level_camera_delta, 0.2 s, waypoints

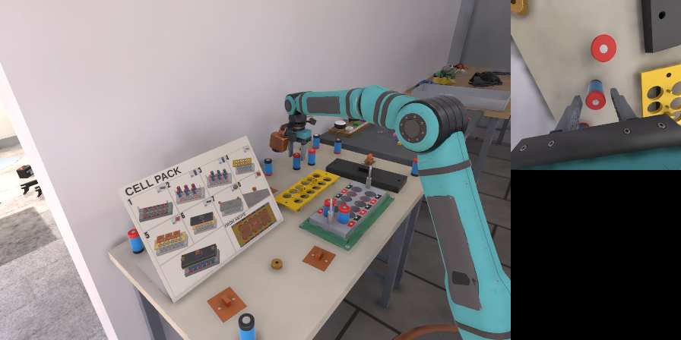R 149 541 1151, 0 100 0, 73 0 -68, 52. Base. Camera 605, -2 46 89, 100 5 0

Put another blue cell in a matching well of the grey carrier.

R500504500
